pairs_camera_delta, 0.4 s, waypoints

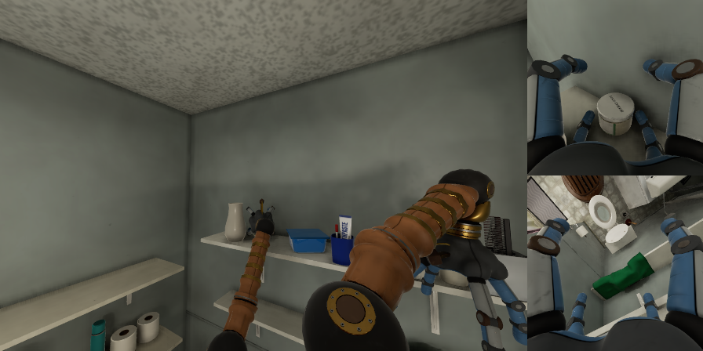R 409 307 405, -9 100 1, 33 2 94, 195, tips 0 -110 179, 109 0 179, 0 109 179, -109 0 179. L -22 255 1076, -10 11 99, 69 -70 15, 136, tips 0 77 179, 77 0 179, 0 -78 179, -77 0 179. Camera 2155, 0 -100 6

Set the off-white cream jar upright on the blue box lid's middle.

R: position x=+0 y=+0 z=+0 rotation rx=+0.1 ry=+0.0 rz=+0.0 | L: position x=+0 y=+0 z=+8 rotation rx=+2.1 ry=+5.3 rz=+0.1 thumb thumb_x=+0 thumb_y=+0 thumb_z=+0 index index_x=+0 index_y=+0 index_z=+0 middle middle_x=+0 middle_y=+1 middle_z=+0 ring ring_x=+0 ring_y=+0 ring_z=+0
